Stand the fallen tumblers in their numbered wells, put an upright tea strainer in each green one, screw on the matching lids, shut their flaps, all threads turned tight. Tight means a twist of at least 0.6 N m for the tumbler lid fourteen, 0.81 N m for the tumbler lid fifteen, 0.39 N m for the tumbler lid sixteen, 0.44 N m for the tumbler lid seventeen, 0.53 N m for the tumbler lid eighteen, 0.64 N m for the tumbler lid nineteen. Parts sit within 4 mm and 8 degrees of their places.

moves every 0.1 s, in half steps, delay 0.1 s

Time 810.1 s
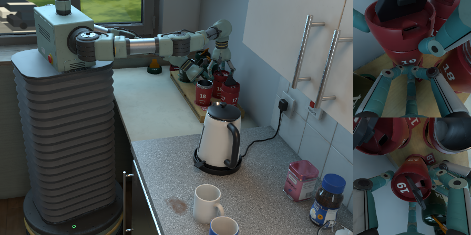C531 R569709707513599504431506572078t500450646i542522645m462523646e514654654 L558728708576557469494459409002t500497641i501487644m492493646e448688748

R498532500502526502500 L515498476
hold
hold
hold
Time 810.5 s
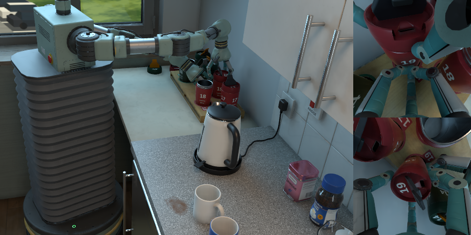C531 R569709707514599502440506579078t500450646i541522645m461522646e514654655 L558728707576557469494459409003t500496641i500487644m492493647e448688747

R498524500t500525495i474486493m526485492 L506494483t500483488i473525473m533522470
R498514500t500507499i492496499m508495499 L495490487t500508506i495515497m511509495
R496506500t500499500i501500500m499500500 L476482499i504511502m504505500
R494500499t500498500i501501500m498501500 L454474513t500508504i505510501m503503499
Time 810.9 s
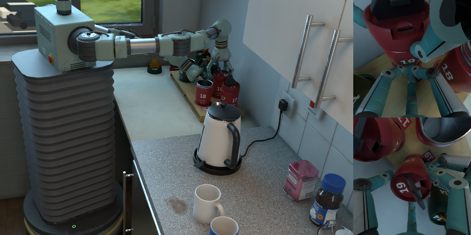C531 R569709707512599502440506579081t500448645i543522645m460522646e514653654 L557728707576556469493459409000t500502645i502490646m491495648e447688751

R494498497t500497500i502502500m497502500 L437470523502504496500t500492496i491514492m516509490
Rt500496500i503502500m496502500 L425466524509506495500t500479486i476519479m529515477
R492490499t500495501i507505502m491506501 L424464509521516488500t500472480i469522469m536519467
R492490499t500498501i506505502m492505501 L430462496539526480500t500474480
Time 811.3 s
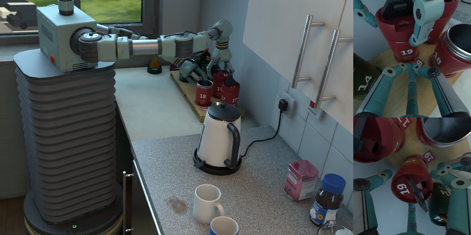C531 R569709707512599503440505580091t500443646i547525645m455525646e514653653 L546723710577555469488464407000t500502646i502493646m492497647e441689767

R494484499500500500500i503503501m495503501 L441466485556538472500
R494472497m499501500 L458474481570544466500
R490450499 L489494489579548463500t500478484i475522474m533517471
R488428497 L520516498583550461500t500484489i482518483m526513480
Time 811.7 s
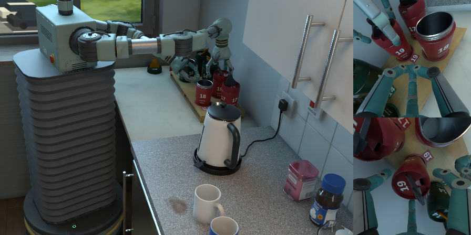C531 R568705707512599503440505580098t500443647i550528647m451528647e514650653 L539718708580552470461507408000t500502645i500491645m492497647e440682773

R486412496500494500500 L541532507585550461500t500490493i489513489m519508487
R486408496500486500500 L547538511583548461500t500497497i497508496m510503494
R487422492500468500500 L543538513577542465500t500500499i501505499m505500497
R489446491500454500500 L537532512566536469500t500500499e516506462
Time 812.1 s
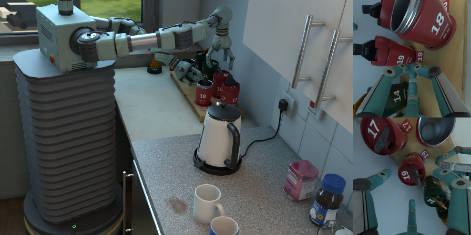C531 R567690706512599504433505574098t500443647i550528647m451528647e513641652 L547725709583548472446559440000t500504645i503492646m491497647e444678768

R491488489502452500500 L525522507549526477500i500504499m505500498e510516469
R493520491502460500500 L516514504534516486500e505518476
R493530495500476500500 L506506503
hold
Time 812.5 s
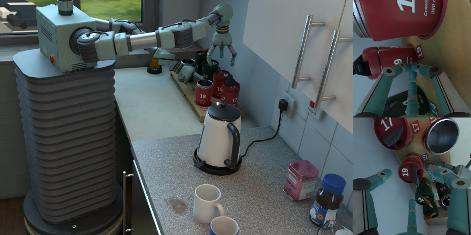C531 R566691705510599507416504555098t500443647i550528647m451528647e513642648 L551728710585545473447577464000t500505645i504493646m491496647e445680764

R494502501500498500500
L494496501500500500500
hold
hold
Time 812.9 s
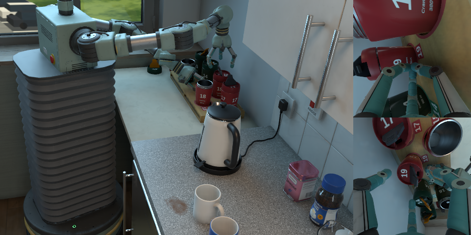C531 R566692705510599507416504554098t500443647i550528647m451528647e513642648 L551728711585546473447577464000t500505645i504493646m491496647e445680764

hold
R498498498 L498498498
hold
hold
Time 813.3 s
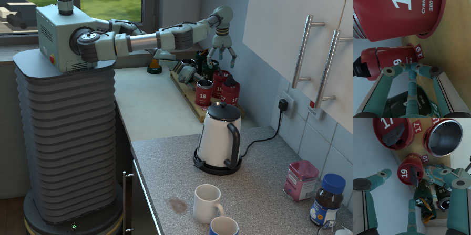C531 R566692705510599508416504554098t500443647i550528647m451528647e513642648 L552729710585546473447577464000t500505645i504493646m491496647e445680764

Li498504499
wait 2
R498504502
R500514502
R504530502
R506540503 L498498500
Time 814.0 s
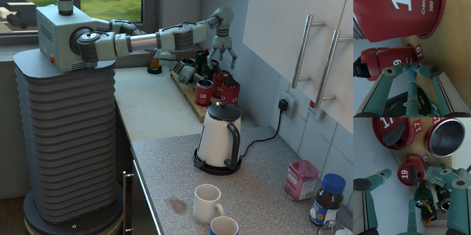C531 R567695705510599507416504554098t500443647i550528647m451528647e513644648 L552729710585546473447577464000t500505645i504493646m491496647e445680764

R506546505 L500496498t500497499
R506546505t500504500i496498500m504498500
R503542506t500505500i495498500 L498496500m506501497
R502540504m504497500
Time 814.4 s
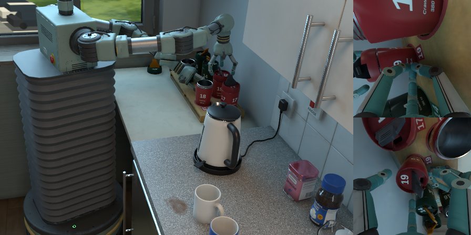C531 R569703706510599507416504554092t500446647i547527647m453527647e514649650 L552729710585546473447577464000t500505645i504493646m491496647e446680763

R500530504i495498500m504497500 L498498500
R498520502t500502500i496497500m504497500 L500498498
Rt500503500i496497500m504498500 L509498495
Rt500505500i500499500m504498500 L517496494
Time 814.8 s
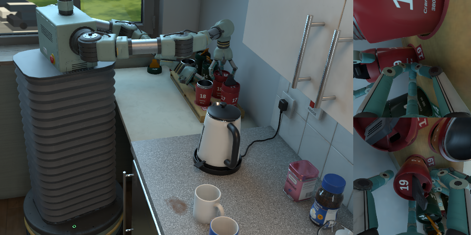C531 R569708706510599507416504554084t500449647i543525646m457524647e514652651 L553729710585546473447577464000t500505645i504493646m491496647e446680762

R496500500t500505500i500501500m501500500 L525496491
R496504500t500505500i500501500 L529496489
R496506500t500505499i492496499m508496499 L525496491
R496506500t500517497i477487496m523487495 L519494494t500497498m506500498
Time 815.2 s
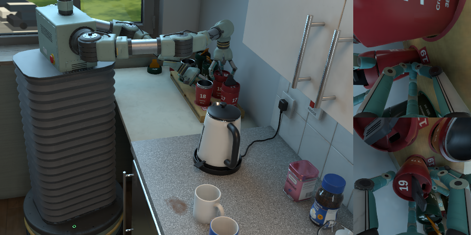C531 R569708706510599508416505554082t500451647i543525646m458524646e514652651 L557729708585546473447577464000t500507646i502497644m490499646e448679756

Rt500530492i465480488m536481487 L517498494t500496498i501499501
Rt500534490i464480486m539480485 Li501498501
Rt500534491i466481487m537482486 L513500495t500495497
Rt500532492i467481488m535483487 Lm506496499
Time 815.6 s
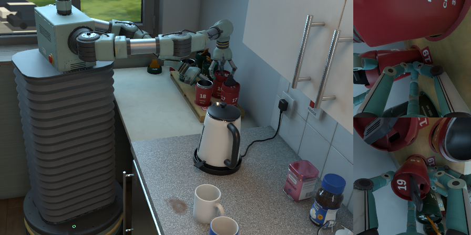C531 R569708706511599508416505554076t500452646i539523646m460520646e514652651 L558728708585545473447577464000t500509647i502498643m490501645e449678754

Lt500495497m505496499
Rt500531492m536483487 L511502495t500495498i502496502
Lt500495498m505495500
R496510500 Li502495502
R496514500500504502500 L511502493t500495497
R496520500500510502500 L513500491
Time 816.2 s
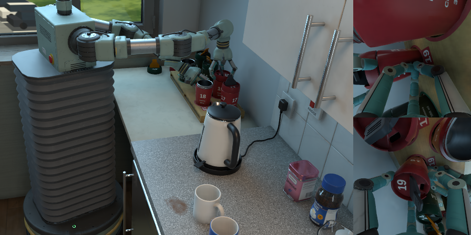C531 R570708706511599508416505555076t500452646i539522646m460521646e514652651 L558728708585545473447577464000t500510647i502499642m490502645e449678754

R496526500500518504500 L511500489t500496498i502495503
R498530500500524504500i468480488m535483487 L512498487m504495500
R498532500500534504500t500527494i470483490m531484490 L512496483i503494503
R498532500500540504500 L512494479
